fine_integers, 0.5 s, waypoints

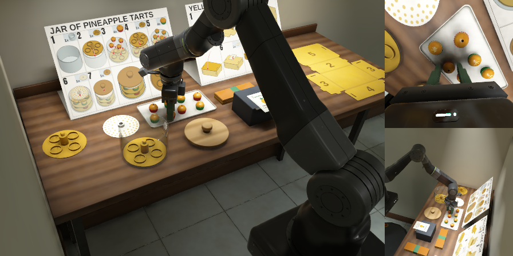R 666 87 27, 0 0 -100, 85 -53 0, 40. Base. Camera -199 518 739, 67 -40 -63, -48 -87 4
66572,8726,2667,27488,15206,-34,4004,0,0,0

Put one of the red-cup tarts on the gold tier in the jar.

66657,8654,2694,27550,15240,32,3204,7,0,-4
